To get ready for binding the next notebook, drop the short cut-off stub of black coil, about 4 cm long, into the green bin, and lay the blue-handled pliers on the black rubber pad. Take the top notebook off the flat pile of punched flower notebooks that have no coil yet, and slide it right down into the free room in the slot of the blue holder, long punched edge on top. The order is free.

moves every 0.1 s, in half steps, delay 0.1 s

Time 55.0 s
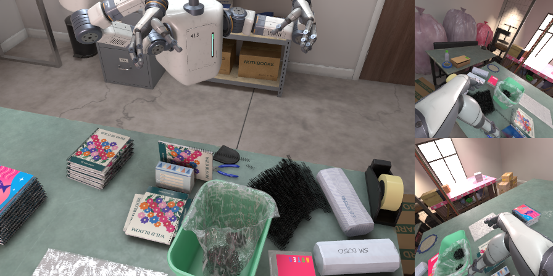C541 R465618465546564438417505444096t515488623i521606624m504606625r487607622l472604602e405617509 L561625509438559449435496576096t515512623i521394624m504394625r487393622l472396602e593655584

hold
Rm500498500
Ri498500500m500481499r500489501l500498501
Ri496500500m500456485r500458494l502476507
Ri495500500m502444462r502436467l506446496
Rm502457456r503448447l507438468
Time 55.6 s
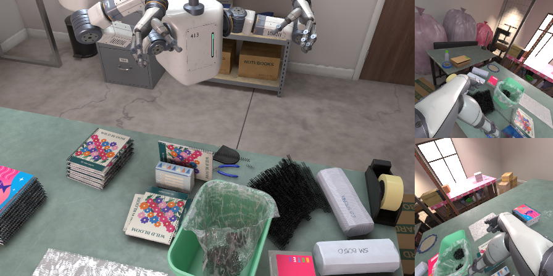C541 R465618465546564438417505444087t515488623i518605624m504574618r487579621l473591608e405617509 L561625509438559449435496576096t515512623i521394624m504394625r487393622l472396602e593655584

Ri498500500m502481467r502475455l504461454
Rr501496478l501488464
Rm500499494l500500483
Rt500501500i499499500m500500496r500500495l501500494
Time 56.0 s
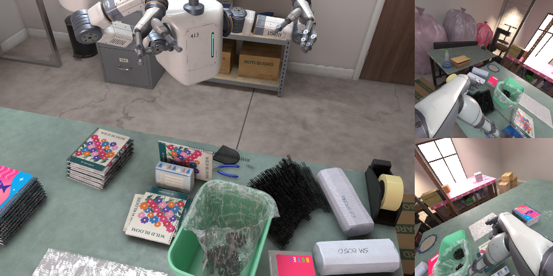C541 R465618465546564438417505445072t515488623i516605624m506544578r490540571l478539564e405617509 L561625509438559449435496576096t515512623i521394624m504394625r487393622l472396602e593655584

R518522505503498503500t500511501i499489501
R546554513506492507500t500512501
R564574518507490510500t500514499i500485496
R569580521507490510500t500512494i500487489
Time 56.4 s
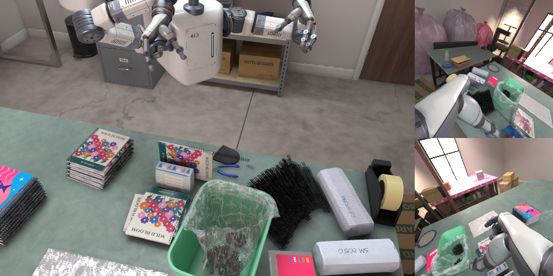C541 R472625468545567441419504442056t515498624i515595625m506544575r490540566l479539560e407616507 L561625509438559449435496576096t515512623i521394624m504394625r487393622l472396602e593655584

R569580521509488510500t500513486i501486483
R569580521510488512500t500511484i501489486e554470486
R566580520510488512500t501510488i502490493e562464492
R567578522507488510500t501512494i501490499e571474485
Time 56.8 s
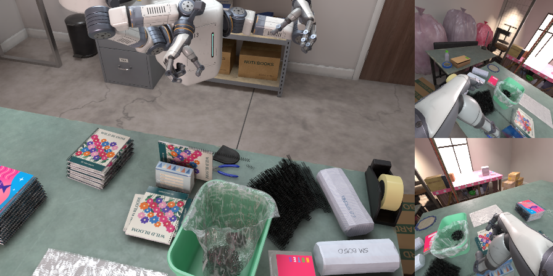C541 R486643472544574449423501436032t516514610i516577608m506544575r490540566l479539560e418611503 L561625509438559449435496576096t515512623i521394624m504394625r487393622l472396602e593655584

R569580521509488510500t501510498i500495500e581476486
R568580519509490510500t501509499i500495500e588480488
R566580518509490510500t500500499i501497499m500500499l500500499e592494485
R563582516510488512500t500505498i502490496m500500497r500501498l500500498e590510481
